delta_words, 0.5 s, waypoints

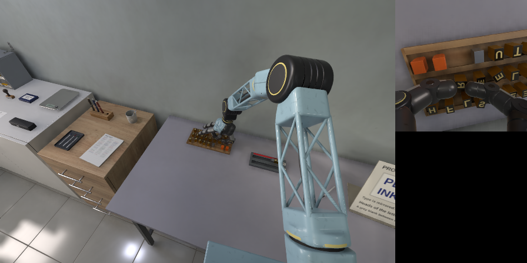R 135 864 749, -12 99 7, -87 -14 48, 11, tips 0 -18 158, 30 124 158, 0 16 160, -30 123 158. Camera 1645, 0 72 69, 100 0 0

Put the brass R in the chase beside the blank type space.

R right 1 up 14 near 1 cw 1 close 11t500505498i500485511m500492496r500486511
